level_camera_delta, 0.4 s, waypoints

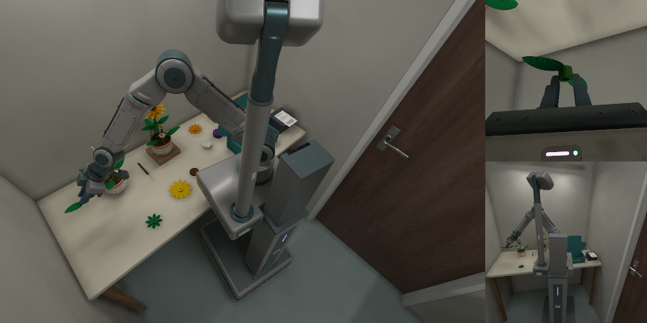R -510 814 426, -57 76 -30, 47 0 -88, 20. Base. Camera 1019, 6 79 61, 100 -8 0

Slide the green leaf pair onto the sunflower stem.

R501406613501550499490 B500500500
